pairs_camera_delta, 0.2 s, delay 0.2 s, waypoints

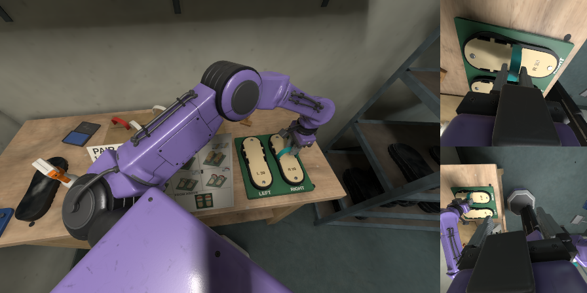R 422 41 215, 0 57 82, 30 79 -54, 94. L 291 9 666, 0 57 82, 14 81 -57, 27. Base. Head 34 55. Camera 649, 0 -57 -82

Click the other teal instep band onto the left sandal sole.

R: position x=+0 y=+0 z=+0 | L: position x=-36 y=-32 z=-20 rotation rx=+0.2 ry=-0.3 rz=-0.2 grip=+7 | base forward=+0 left=+0 turn_left=-0.1 | head pan=-0.6 tilt=-0.7
